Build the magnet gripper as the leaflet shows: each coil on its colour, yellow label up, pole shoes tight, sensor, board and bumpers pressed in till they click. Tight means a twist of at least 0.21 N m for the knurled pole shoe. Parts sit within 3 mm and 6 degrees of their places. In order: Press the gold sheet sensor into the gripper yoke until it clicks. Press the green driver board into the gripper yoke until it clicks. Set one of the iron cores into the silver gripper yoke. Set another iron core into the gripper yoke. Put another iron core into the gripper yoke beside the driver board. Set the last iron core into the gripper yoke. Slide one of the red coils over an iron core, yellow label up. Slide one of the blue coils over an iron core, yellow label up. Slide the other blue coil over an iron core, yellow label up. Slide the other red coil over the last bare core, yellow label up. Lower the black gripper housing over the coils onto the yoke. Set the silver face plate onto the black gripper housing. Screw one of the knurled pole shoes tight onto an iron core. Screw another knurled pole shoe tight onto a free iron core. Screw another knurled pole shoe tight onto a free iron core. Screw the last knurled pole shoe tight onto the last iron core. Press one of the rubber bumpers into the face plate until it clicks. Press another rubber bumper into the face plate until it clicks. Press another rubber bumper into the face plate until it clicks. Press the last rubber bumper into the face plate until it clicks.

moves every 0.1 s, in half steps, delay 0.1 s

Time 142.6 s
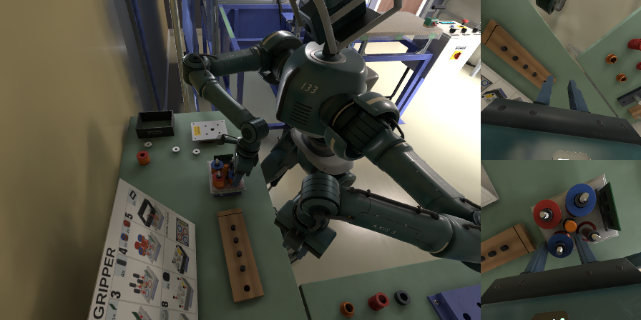C547 R501668382475597499496500600051e467601441 L535643311500600500573500432029e608601297

R501484498
R501464498500498500500
R500438500501488498500
R493418502499476496511
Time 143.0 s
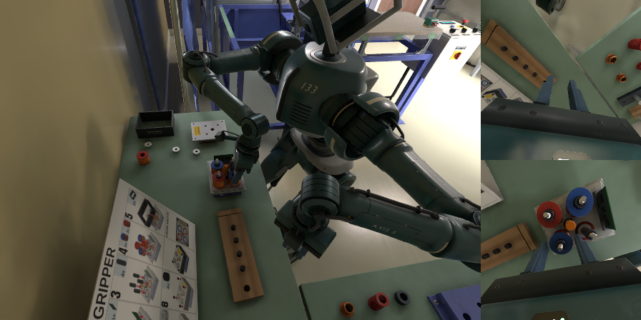C547 R501663382476597499495500600051e467600441 L535643311500600500573500432029e608601297

R470416510500468494500
R442430521502464492500
R418460531502462492500
R407486534502460494500
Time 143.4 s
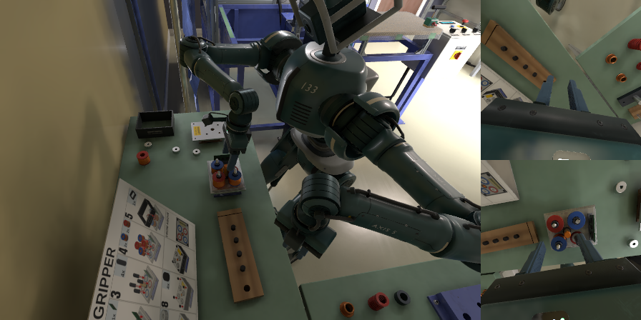C547 R493647385481598495472500596062e464592450 L535643311500600500573500432029e608601297

R400498538502460494500
R398502537502462494500
R400508538504462495500
R400512538504460495500
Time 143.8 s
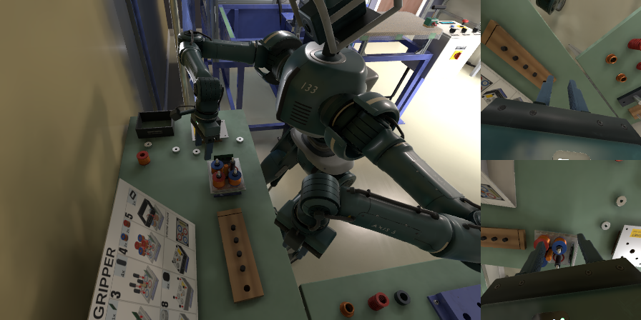C547 R472647392488599492447500585062e459595468 L535643311500600500573500432029e608601297

R400516538505460495500
R400520538505460495500
R402524538505462497500
R402526538505462497500
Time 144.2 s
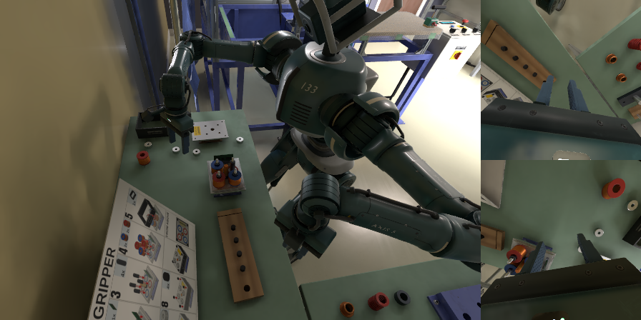C547 R451650400494600493425500567062e459598479 L535643311500600500573500432029e608601297

R399526540505460497500
R402526538505460497500
R400528538506460500500
R402530536506462500500
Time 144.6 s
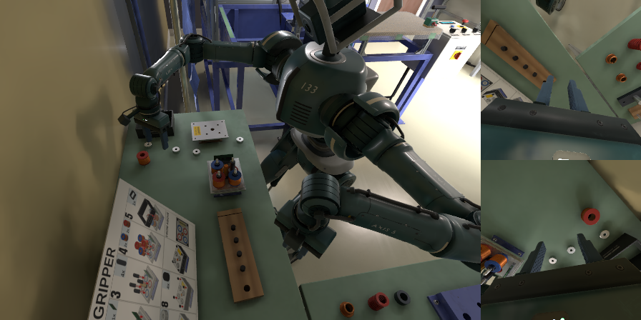C547 R430656408499600496410500544062e459602481 L535643311500600500573500432029e608601297

R413540533504468499500
R434550527504476501500
R460550516503486503500
R487540502501494502500
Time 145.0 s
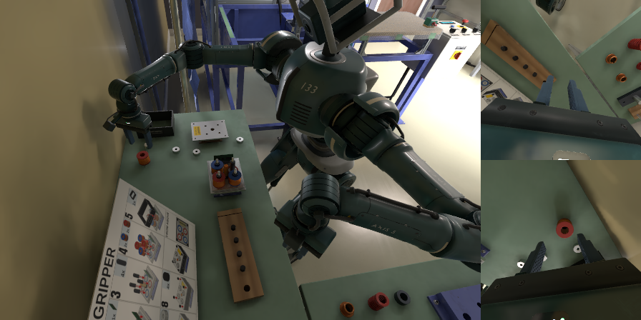C547 R414664415500600500403500524062e459605476 L535643311500600500573500432029e608601297

R499522498
hold
hold
hold
hold
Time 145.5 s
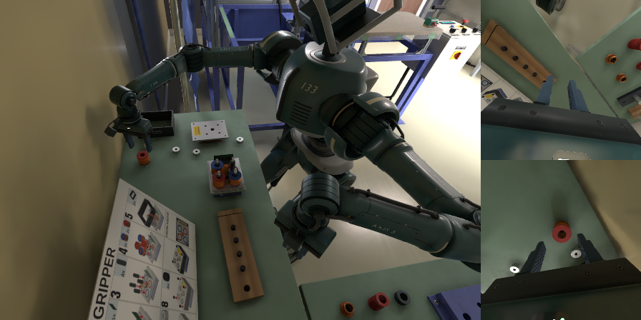C547 R413669414499600500403499523062e459608475 L535643311500600500573500432029e608601297

R498512499500500500494
R496526499
R496544499
R496550499
R498548499
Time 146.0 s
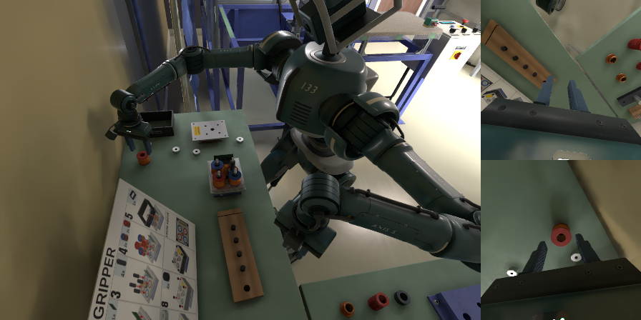C547 R413673414499600500403499523056e459610474 L535643311500600500573500432029e608601297

R500536500
R500520500500498500500
hold
hold
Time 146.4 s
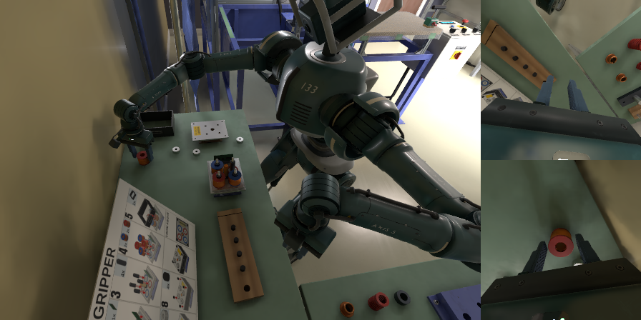C547 R413681414500600500403500523056e459614473 L535643311500600500573500432029e608601297

R500500500500500500460
R500500500500500500460
R500500500500500500460
R500500500500500500460
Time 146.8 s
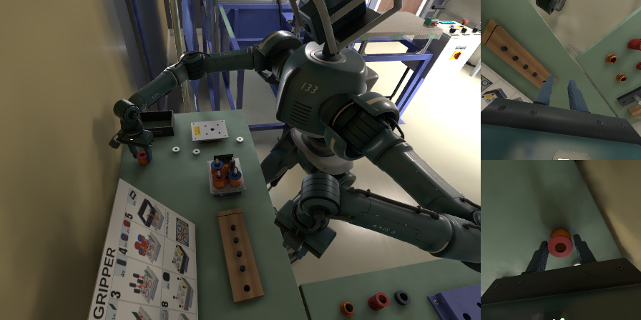C547 R413681414500600500402500522044e459614473 L535643311500600500573500432029e608601297

R500500500500500500490
R500500500500500500490
R500500500500500500490
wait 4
R500480500
R500458500500502500500
R500424500498504499500
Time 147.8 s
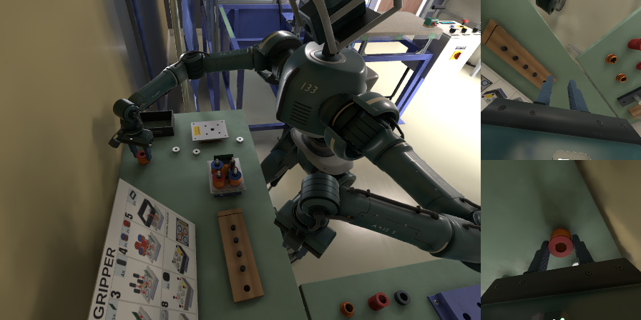C547 R413679414500600500402500522044e459614473 L535643311500600500573500432029e608601297

R500404500498504499500
R500390500500506500500
R501384498500506500500
R501384498501506498500e502438492
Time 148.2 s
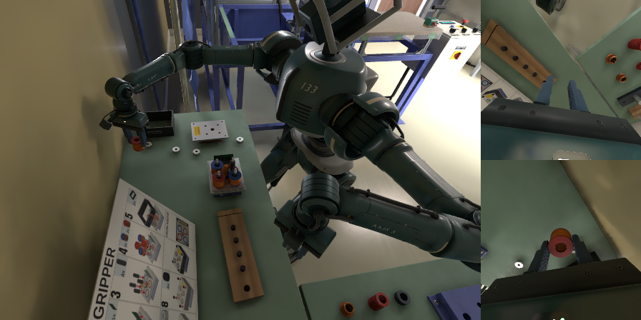C547 R413659414500600500403500526044e459605475 L535643311500600500573500432029e608601297

R505384497501506498500
R527396493500506500500 L500500500
R553412488500506500500
R582446482500506500500
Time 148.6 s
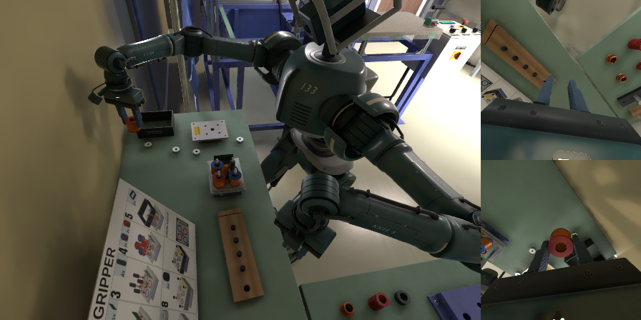C547 R418635413500600500405500531044e460591476 L535643311500600500573500432029e608601297

R601476475501506498500
R611496476501506498500
R613500474501506498500
R615500475501506498500
